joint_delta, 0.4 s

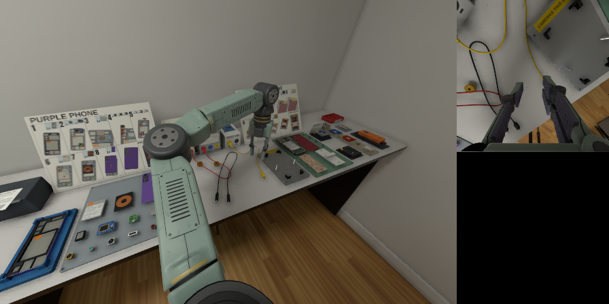R joints -30 107 84 82 72 99 -33, 768 -124 918, -4 0 -100, -36 -93 2, 36. Torso joints 576. Base. Camera 243 0 1320, 80 0 -61, 1 -100 0

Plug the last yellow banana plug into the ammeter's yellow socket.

R524495533481426509231500 B500500500
